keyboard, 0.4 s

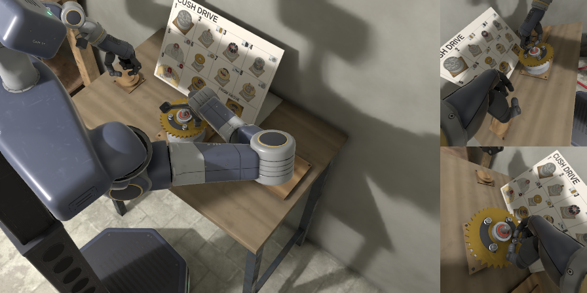R -76 1126 864, -2 100 0, -13 0 99, 7, tips 19 32 106, 19 65 109, 6 43 74, -10 40 66, -21 39 60. L -298 1073 984, 3 97 -25, -99 0 -11, 7, tips 17 -32 106, 18 -63 107, 7 -43 74, -10 -40 66, -22 -39 59. Base. Camera 1226, 0 83 56, 100 0 0

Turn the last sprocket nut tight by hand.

R> a6 f2 w9 q6 x1 thumb -1 0 0 L> d4 B 1 -1 -0.2
